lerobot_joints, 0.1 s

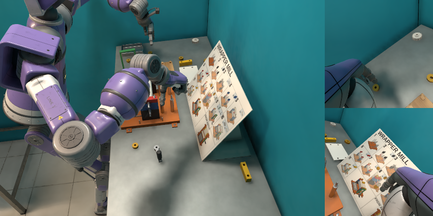R joints 82 64 -57 124 67 -68 27, 466 -180 233, 0 0 -100, 86 50 1, 61, tips 15 -6 125, 15 99 126, 6 43 74, -10 40 66. L joints 80 78 -71 121 58 -91 129, 410 368 143, 8 -27 -96, -12 -96 26, 61, tips 15 5 124, 15 -99 125, 6 -43 74, -10 -40 66. Torso joints 467. Base. Camera 408 -871 878, 1 70 -71, 99 -9 -7
{"right_j1.pos": 82.4, "right_j2.pos": 64.2, "right_j3.pos": -57.2, "right_j4.pos": 124.0, "right_j5.pos": 66.9, "right_j6.pos": -68.1, "right_j7.pos": 26.7, "right_grip.pos": 64, "right_thumb_x.pos": 15.3, "right_thumb_y.pos": -5.5, "right_thumb_z.pos": 124.5, "right_index_x.pos": 15.1, "right_index_y.pos": 98.5, "right_index_z.pos": 125.6, "right_middle_x.pos": 6.0, "right_middle_y.pos": 43.3, "right_middle_z.pos": 74.3, "right_ring_x.pos": -10.2, "right_ring_y.pos": 40.4, "right_ring_z.pos": 65.6, "left_j1.pos": 80.3, "left_j2.pos": 78.1, "left_j3.pos": -71.0, "left_j4.pos": 120.6, "left_j5.pos": 57.5, "left_j6.pos": -91.4, "left_j7.pos": 128.7, "left_grip.pos": 64, "left_thumb_x.pos": 15.3, "left_thumb_y.pos": 5.5, "left_thumb_z.pos": 124.4, "left_index_x.pos": 15.1, "left_index_y.pos": -98.7, "left_index_z.pos": 125.2, "left_middle_x.pos": 6.0, "left_middle_y.pos": -43.3, "left_middle_z.pos": 74.2, "left_ring_x.pos": -9.7, "left_ring_y.pos": -40.5, "left_ring_z.pos": 65.7, "t1.pos": 467.0, "forward.pos": 0.0, "left.pos": 0.0, "turn_left.pos": 0.0}

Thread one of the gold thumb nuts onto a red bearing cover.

{"right_j1.pos": 82.4, "right_j2.pos": 64.2, "right_j3.pos": -57.2, "right_j4.pos": 123.9, "right_j5.pos": 66.9, "right_j6.pos": -68.0, "right_j7.pos": 26.7, "right_grip.pos": 64, "right_thumb_x.pos": 15.3, "right_thumb_y.pos": -5.0, "right_thumb_z.pos": 124.5, "right_index_x.pos": 15.1, "right_index_y.pos": 98.5, "right_index_z.pos": 125.7, "right_middle_x.pos": 6.0, "right_middle_y.pos": 43.3, "right_middle_z.pos": 74.4, "right_ring_x.pos": -10.2, "right_ring_y.pos": 40.4, "right_ring_z.pos": 65.7, "left_j1.pos": 79.9, "left_j2.pos": 75.0, "left_j3.pos": -77.4, "left_j4.pos": 113.4, "left_j5.pos": 51.9, "left_j6.pos": -95.6, "left_j7.pos": 134.3, "left_grip.pos": 64, "left_thumb_x.pos": 15.3, "left_thumb_y.pos": 5.5, "left_thumb_z.pos": 124.4, "left_index_x.pos": 15.2, "left_index_y.pos": -99.1, "left_index_z.pos": 125.2, "left_middle_x.pos": 6.0, "left_middle_y.pos": -43.3, "left_middle_z.pos": 74.3, "left_ring_x.pos": -9.7, "left_ring_y.pos": -40.3, "left_ring_z.pos": 65.3, "t1.pos": 467.2, "forward.pos": 0.0, "left.pos": 0.1, "turn_left.pos": 0.0}
